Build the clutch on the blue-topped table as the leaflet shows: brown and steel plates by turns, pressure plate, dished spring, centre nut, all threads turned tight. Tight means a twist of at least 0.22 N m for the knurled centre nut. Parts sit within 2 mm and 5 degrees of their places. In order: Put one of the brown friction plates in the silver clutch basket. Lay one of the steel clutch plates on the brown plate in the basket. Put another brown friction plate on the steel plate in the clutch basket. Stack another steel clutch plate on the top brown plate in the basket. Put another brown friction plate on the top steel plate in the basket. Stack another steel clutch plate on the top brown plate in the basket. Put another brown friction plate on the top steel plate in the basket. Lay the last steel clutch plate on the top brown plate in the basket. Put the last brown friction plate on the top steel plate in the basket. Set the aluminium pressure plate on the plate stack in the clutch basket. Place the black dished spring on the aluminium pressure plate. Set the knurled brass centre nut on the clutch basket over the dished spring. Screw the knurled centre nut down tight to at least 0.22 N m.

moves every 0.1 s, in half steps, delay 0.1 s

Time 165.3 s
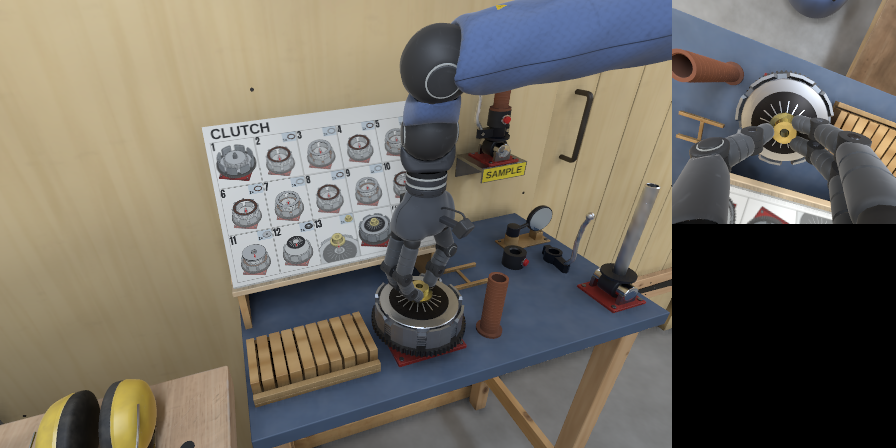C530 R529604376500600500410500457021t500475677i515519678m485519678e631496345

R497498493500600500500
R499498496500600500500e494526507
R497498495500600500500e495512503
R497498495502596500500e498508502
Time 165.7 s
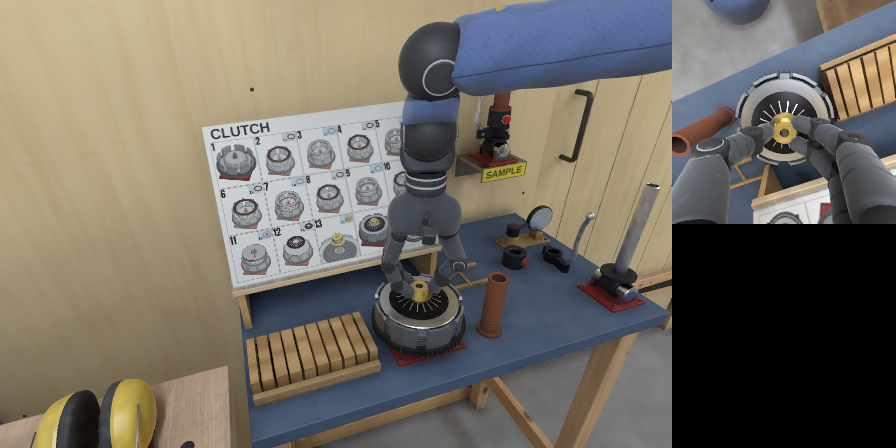C530 R529604376500600500404500528021t500476676i515520678m485519678e631501346

R497498495502594500500e495512503
R497498495500592500500e494496499
R497498495500592500500e494496499
R497498495500572500500
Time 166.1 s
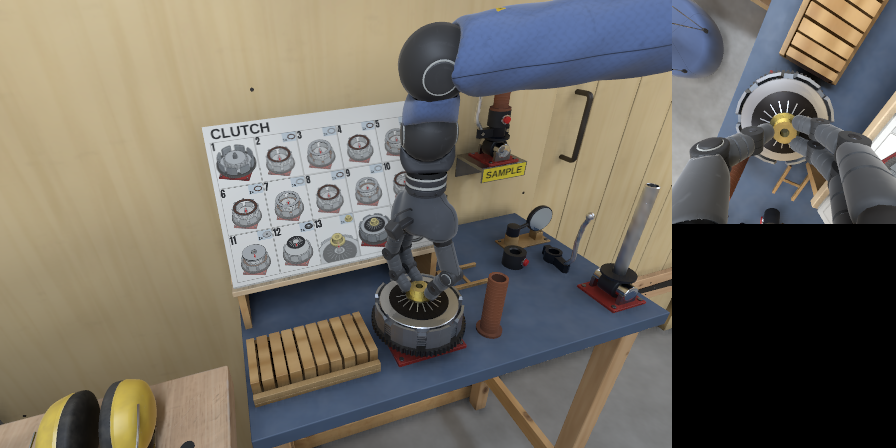C530 R529604376501600500444500583021t500476676i515520678m485519678e631501346

R498498498500538500500
hold
hold
R497498497500496500500t500510496i500493497m500493498e497492497
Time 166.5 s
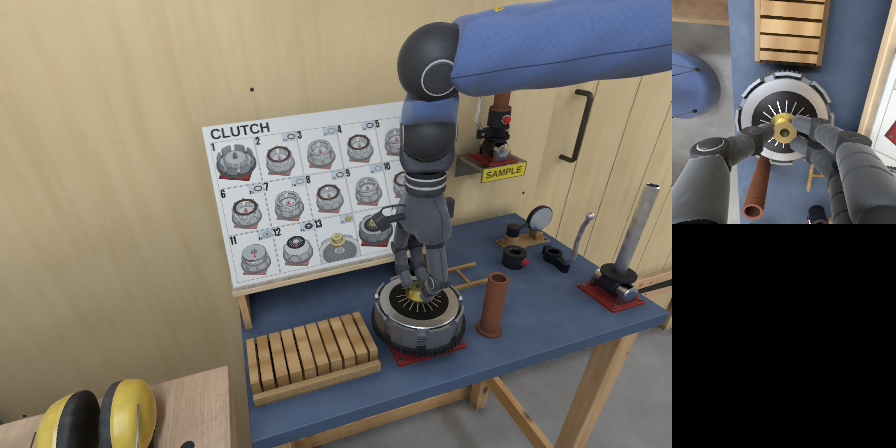C530 R529604376501600500474500597021t500476676i515520678m485519678e631502346

R497498497500490500500t500503499i500498499m500498499e495480495
R498498498500478500500t500499500i500501500m500501500e494474492
R499498496500464500500t500498500i500502500m500502500
R498498498500436500500t500497500i500503500m500503500
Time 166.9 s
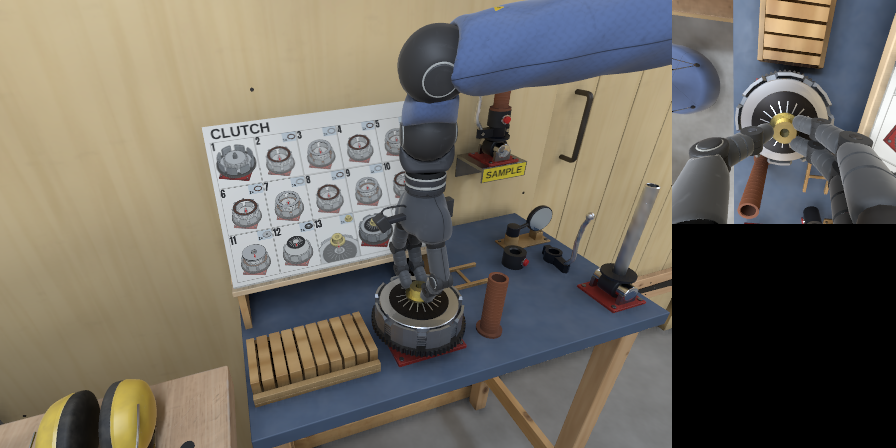C530 R529604376501600500467500594023t500475677i515521678m485520678e630498345

R498498498500412500500t500496500i500504500m500504500
R499496496500400500500t500495500i500506500m500508500
R499496496500398500500t500498500
R498496498500398500500e491480494
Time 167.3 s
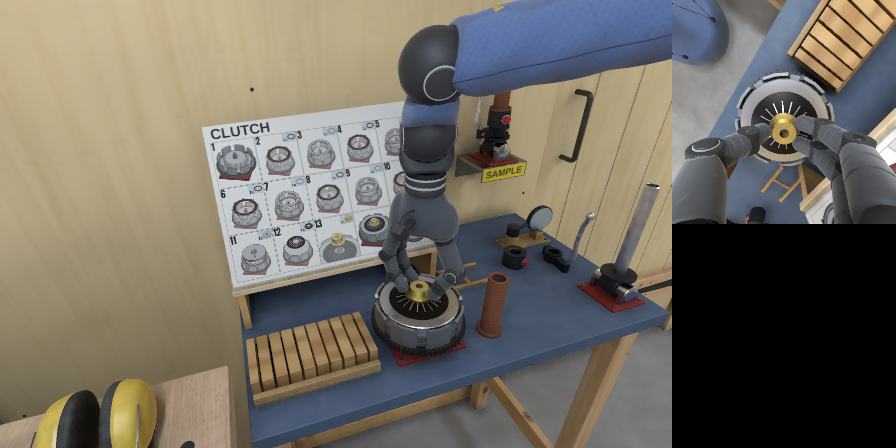C530 R529604376501600500422500562032t500470677i515525678m485525678e630494344

R498498498500398500500m500501500
R498496498500398500500e488474491
R500496498498398500500
R500496498500396500500e484470488
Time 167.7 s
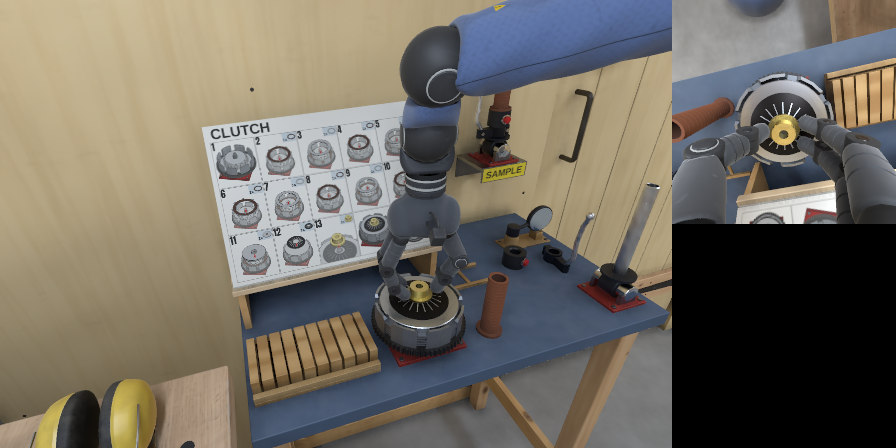C530 R528604376500600500400500494037t500470677i515528678m485529678e629489342

R498496498500396500500
R498496498500396500500
R499496496500394500500e483470486
R500498498500394500500
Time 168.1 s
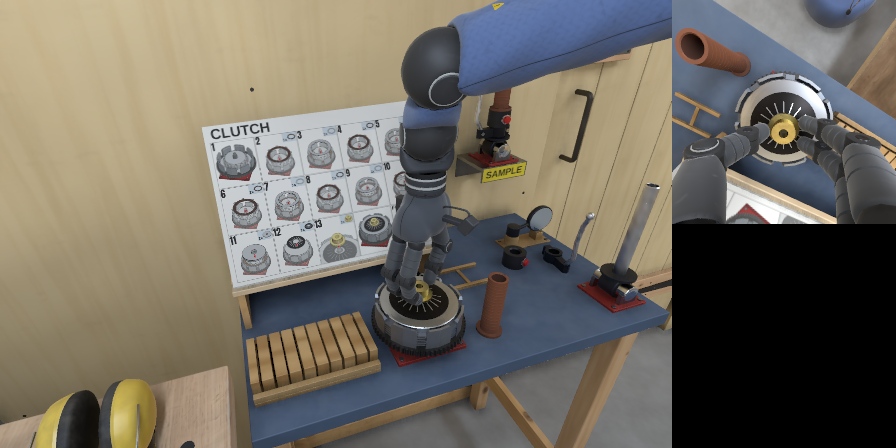C530 R529604376501600500432500427036t500470677i515528678m485529678e626482339

R498496498500392500500
R498496498500392500500e477470484
R498496498500392500500
R500496498500392500500e476466480
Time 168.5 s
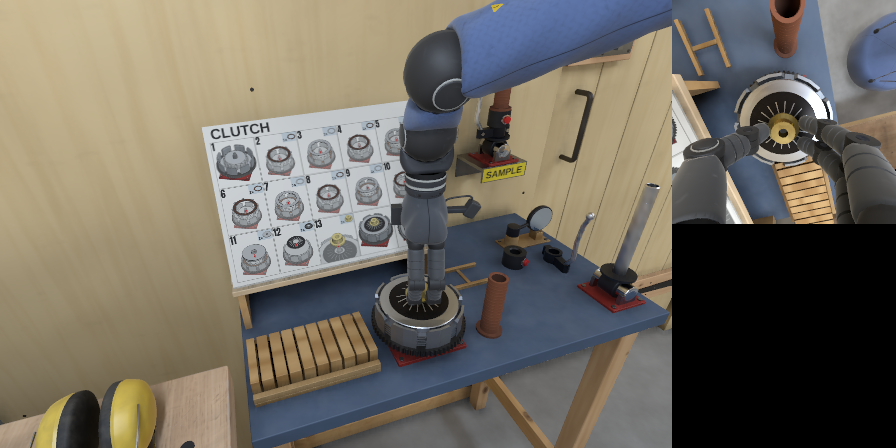C530 R529604376501600500512500401036t500470677i515528678m485529678e622472334

R499498496500394500500
R498496498500394500500
R500496498500392500500e470468477
R500496498500390500500
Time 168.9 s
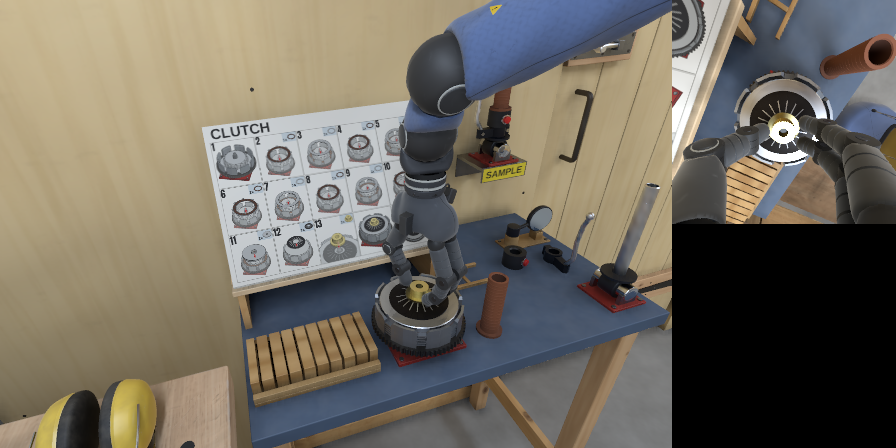C530 R529604376501600500571500430036t500470677i515528678m485529678e618467331

R499496496500390500500
R499496496500388500500e465470474
R500496498500394500500
R498496498498398500500e480490489
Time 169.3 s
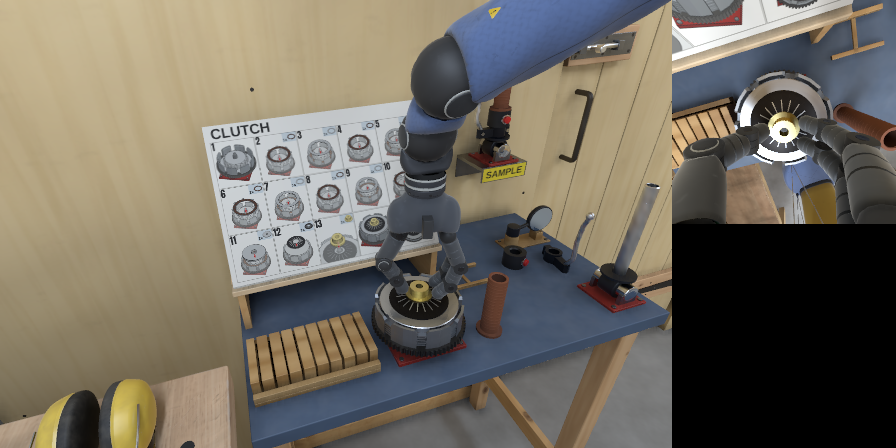C530 R529604376501600500600499502036t500470677i515528678m485529678e612459325

R498496498500400500500e494502501
R500498498500402500500e499508506
R500498498500404500500e499508506
R498498498498404500500e497508505
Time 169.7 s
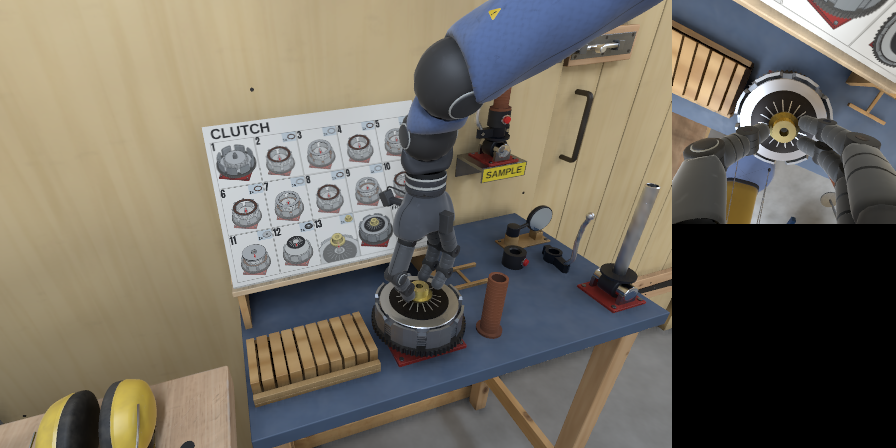C530 R529604376501600501573499568036t500470677i515528678m485529678e610456322

R497498497498406500500e497508505
R497498497500434500500
R498496498500470500500
hold
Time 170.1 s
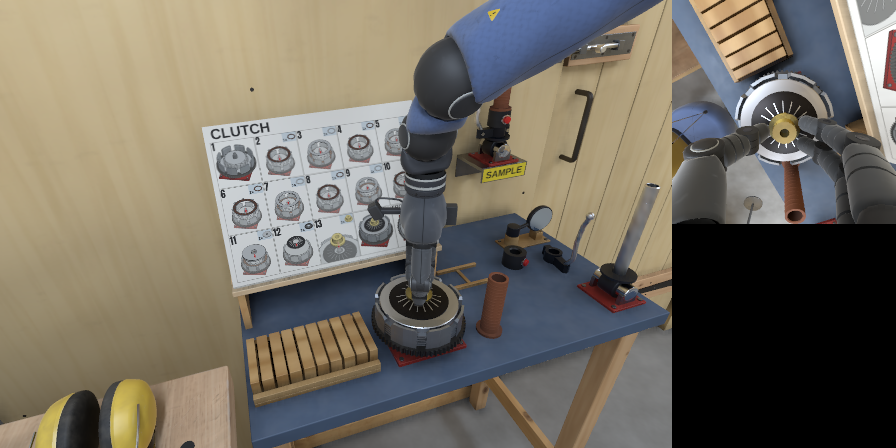C530 R529604376501600500520500598036t500470677i515528678m485529678e609456322

hold
R501498496500504500500t500503500i500498500m500497500e509518512
R499498496500506500500t500505500i500495500m500495500e514522518
R498498498500506500500t500505500m500495500e512522517
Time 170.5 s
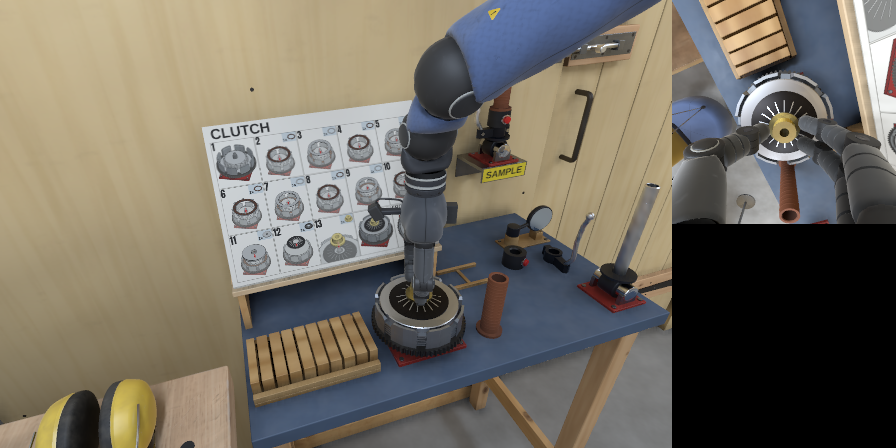C530 R529604376501600500517500598035t500470677i515528678m485528678e610456323

Rt500505500i500495500m500495500e511520517
R498498498500504500500t500502500i500495500m500495500e511522517
R500498498500506500500t500499500i500495500m500495500e511524517
R500498498500508500500t500499500i500495500m500495500e511524517
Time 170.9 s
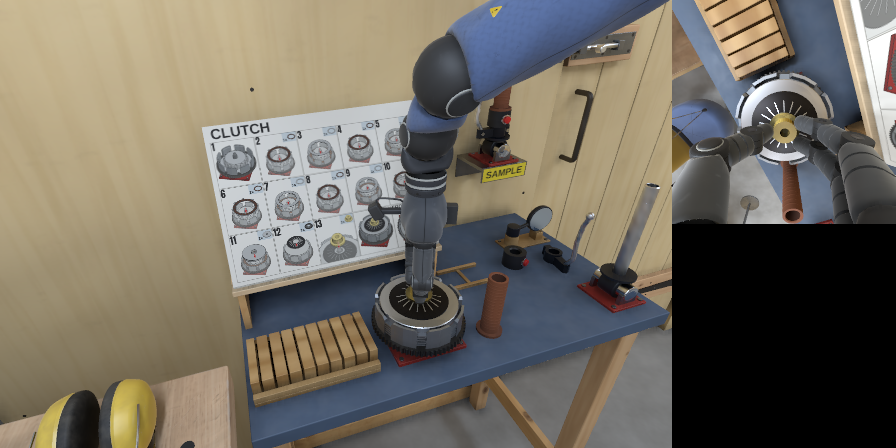C530 R529604376500600500521500598025t500475677i515522678m485522678e613460326

R498498498500510500500t500507498i500497499m500496499e512526519
R498496498502520498500t500519493i500490496m500490496e515532522
R499498496502534498500t500528488i500482492m500482492
R498498498500562500500t500529486i500480491m500480491
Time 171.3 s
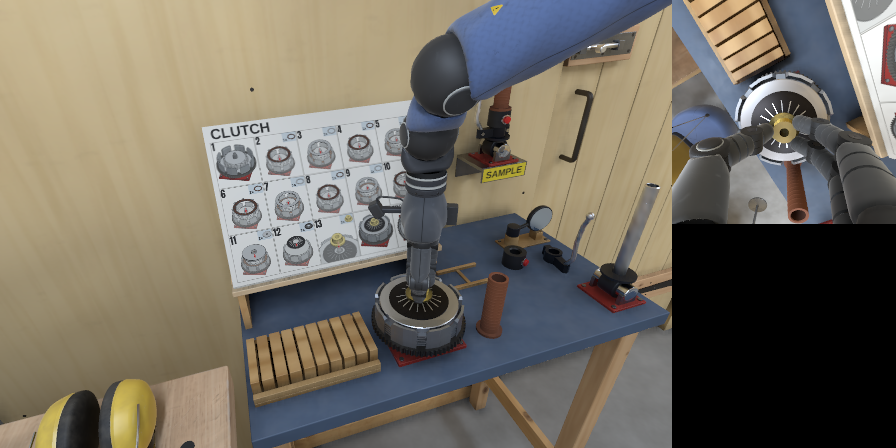C530 R529604376500600500529500596022t500476677i515520678m485519678e617464329

R500496498500590500500t500524490i500483493m500484493
R500496498500606500500t500522491i500485494m500485494
R500496498500610500500t500524490i500482494m500483494
R500496498502608500500t500527488i500480492m500481492
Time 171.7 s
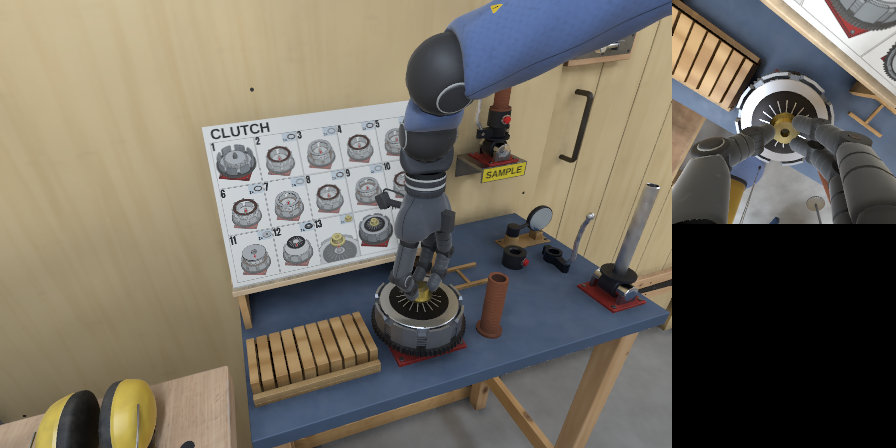C530 R528604376500600500577500564020t500477676i515520677m485519677e621471334

R500496498502610500500t500528487i500479492m500480492e512540521
R501496496500606500500
R501496496500606500500
R501496496500604500500
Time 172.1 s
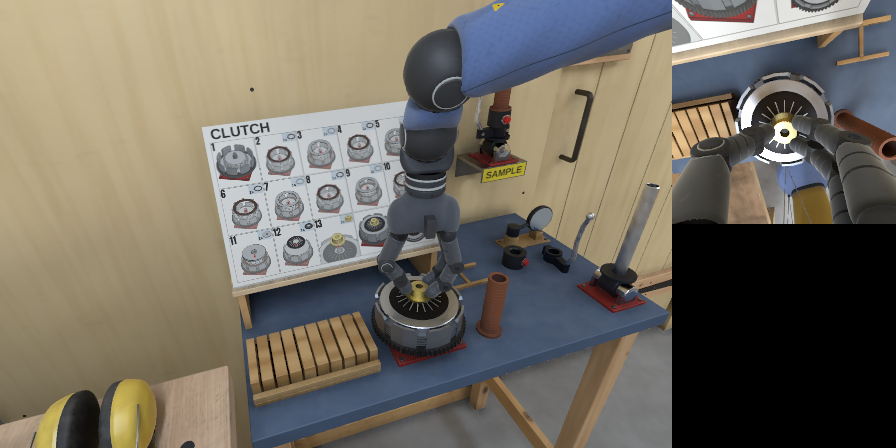C530 R528604376500600500600500492019t500477676i515519677m485518677e625478338

R501496496500604500500e505536515
R501496496500602498500
R501496494500602498500
R501498494500604500500
